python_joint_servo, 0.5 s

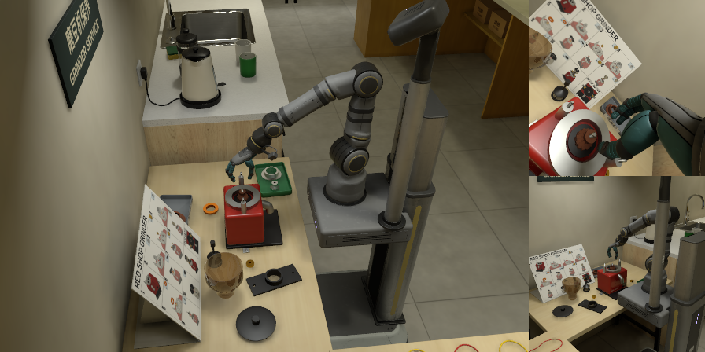R joints -18 -15 -20 137 -5 20 -2, 415 -1 242, 0 -1 -100, 100 5 0, 40, tips 12 13 104, 20 66 105, 5 65 105. Torso joints 507. Base. Camera 433 1270 1252, -6 -78 -62, -100 8 -1
arm.servo_j([-0.308, -0.257, -0.350, 2.388, -0.084, 0.349, -0.041])
arm.gripper.move(0.040)
arm.move_thumb(0.012, 0.013, 0.104)
arm.move_index(0.020, 0.066, 0.105)
arm.move_middle(0.005, 0.065, 0.105)
torso.move(0.507)
base.move(0.000, 0.000, 0.000)

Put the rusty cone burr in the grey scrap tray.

arm.servo_j([-0.277, -0.234, -0.298, 2.416, -0.115, 0.305, 0.042])
arm.gripper.move(0.039)
arm.move_thumb(0.012, 0.014, 0.104)
arm.move_index(0.020, 0.065, 0.105)
arm.move_middle(0.005, 0.064, 0.105)
